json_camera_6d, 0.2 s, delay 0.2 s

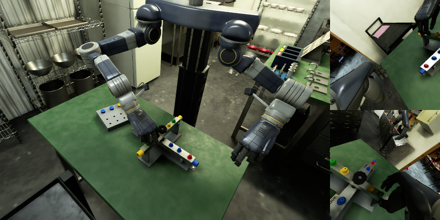R -67 118 712, -3 78 62, 79 40 -47, 25, tips 15 27 124, 24 66 125, 6 67 125, -10 41 60, -21 39 55. L 247 148 579, -7 76 64, 75 -38 54, 37, tips 15 -21 125, 23 -72 125, 6 -73 125, -10 -40 66, -21 -39 60. Base. Camera 1527, 6 -77 -64
{"right": {"position": [-0.067, 0.118, 0.712], "rotation": [0.616, -0.473, 0.630, 0.787, 0.403, -0.467], "gripper": 0.025, "thumb": [0.015, 0.027, 0.124], "index": [0.024, 0.066, 0.125], "middle": [0.006, 0.067, 0.125], "ring": [-0.010, 0.041, 0.060], "little": [-0.021, 0.039, 0.055]}, "left": {"position": [0.247, 0.148, 0.579], "rotation": [-0.656, -0.519, 0.548, 0.752, -0.381, 0.538], "gripper": 0.037, "thumb": [0.015, -0.021, 0.125], "index": [0.023, -0.072, 0.125], "middle": [0.006, -0.073, 0.125], "ring": [-0.010, -0.040, 0.066], "little": [-0.021, -0.039, 0.060]}, "base": [0.000, 0.000, 0.000]}

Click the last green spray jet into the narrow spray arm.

{"right": {"position": [-0.085, 0.108, 0.711], "rotation": [0.616, -0.473, 0.630, 0.787, 0.403, -0.467], "gripper": 0.024, "thumb": [0.015, 0.027, 0.125], "index": [0.024, 0.066, 0.125], "middle": [0.006, 0.067, 0.125], "ring": [-0.010, 0.042, 0.064], "little": [-0.021, 0.039, 0.058]}, "left": {"position": [0.247, 0.148, 0.579], "rotation": [-0.656, -0.518, 0.549, 0.752, -0.382, 0.538], "gripper": 0.037, "thumb": [0.015, -0.020, 0.124], "index": [0.023, -0.072, 0.125], "middle": [0.006, -0.073, 0.125], "ring": [-0.010, -0.040, 0.065], "little": [-0.021, -0.039, 0.060]}, "base": [0.000, 0.000, 0.000]}
